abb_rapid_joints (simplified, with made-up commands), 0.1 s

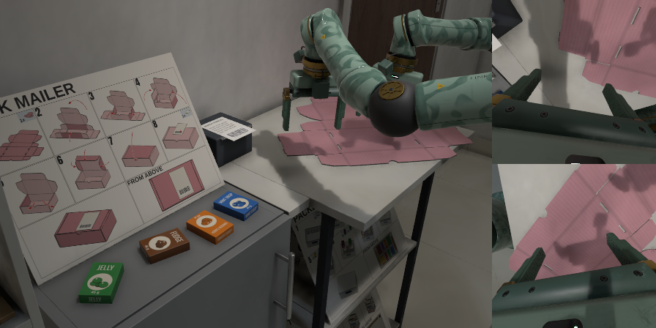R joints 82 8 -75 83 104 -108 0, 522 34 80, 8 16 -98, 96 25 12, 110. L joints 78 23 -55 69 108 -132 42, 613 206 96, 3 3 -100, -66 -75 -4, 110. Torso joints 279. Base. Camera 72 1045 542, 58 -65 -49, -75 -66 -1
T_ROB_R: MoveAbsJ [81.8,8.4,-74.8,82.7,103.6,-108.0,-0.1], v10, fine, tool0;
T_ROB_R: g_MoveTo 110.0;
T_ROB_L: MoveAbsJ [78.2,23.4,-55.3,69.0,107.6,-132.3,42.4], v10, fine, tool0;
T_ROB_L: g_MoveTo 110.0;
Set_torso [279.3];
Set_base [0.0,0.0,0.0];

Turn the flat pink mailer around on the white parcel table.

T_ROB_R: MoveAbsJ [83.3,8.4,-74.5,79.2,109.0,-115.7,8.5], v200, fine, tool0;
T_ROB_L: MoveAbsJ [78.0,23.3,-55.2,68.8,107.4,-132.1,42.1], v10, fine, tool0;
Set_torso [280.3];
